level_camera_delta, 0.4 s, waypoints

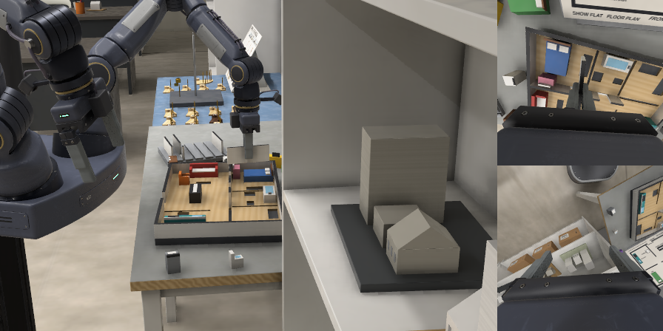R -253 370 1119, 23 96 15, 24 -21 95, 110. L -12 587 1776, 0 100 0, 17 0 -99, 5. Base. Camera 709, -1 33 94, 100 2 0

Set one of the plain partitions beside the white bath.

R500500501 L514515469500516500495 B500500500
